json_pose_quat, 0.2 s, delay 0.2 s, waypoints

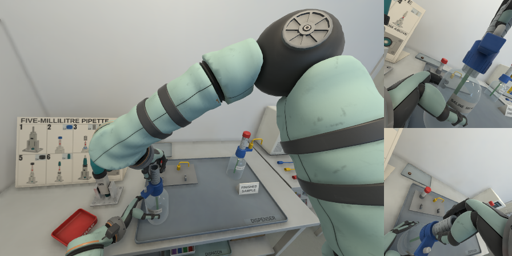R 477 -73 223, 0 -1 -100, 63 -77 1, 28, tips 12 18 104, 18 58 106, 3 59 106. L 474 -68 68, -11 -96 -26, -99 11 0, 75, tips 13 3 105, 18 -86 105, 4 -83 106. Base. Head -25 18. Camera 181 -38 541, 79 -40 -47, -41 -91 8
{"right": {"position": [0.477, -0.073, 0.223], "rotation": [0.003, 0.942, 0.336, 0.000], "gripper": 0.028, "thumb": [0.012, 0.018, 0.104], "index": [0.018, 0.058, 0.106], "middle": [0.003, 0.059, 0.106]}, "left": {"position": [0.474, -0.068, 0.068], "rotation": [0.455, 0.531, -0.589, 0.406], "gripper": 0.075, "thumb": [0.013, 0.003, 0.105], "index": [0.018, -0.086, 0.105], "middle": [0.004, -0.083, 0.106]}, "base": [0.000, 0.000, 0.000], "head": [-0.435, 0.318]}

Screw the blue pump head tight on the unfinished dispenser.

{"right": {"position": [0.476, -0.074, 0.222], "rotation": [0.003, 0.873, 0.487, 0.000], "gripper": 0.037, "thumb": [0.012, 0.014, 0.105], "index": [0.018, 0.063, 0.105], "middle": [0.003, 0.063, 0.106]}, "left": {"position": [0.474, -0.069, 0.068], "rotation": [0.451, 0.530, -0.594, 0.403], "gripper": 0.060, "thumb": [0.013, -0.032, 0.103], "index": [0.017, -0.073, 0.108], "middle": [0.004, -0.068, 0.105]}, "base": [0.000, 0.000, 0.001], "head": [-0.427, 0.324]}
